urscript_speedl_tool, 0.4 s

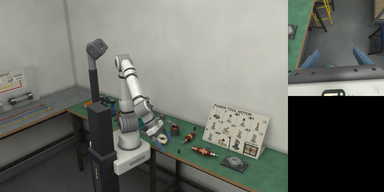R 96 745 1131, 54 80 -26, -46 2 -89, 94. Base. Camera 1899, -1 38 92, 100 3 0

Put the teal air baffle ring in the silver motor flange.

speedl(in_tool([0.045, -0.189, 0.082, 0.27, -0.08, -0.66]), a=5)
rq_move(37)
set_base([0.000, 0.000, 0.000])
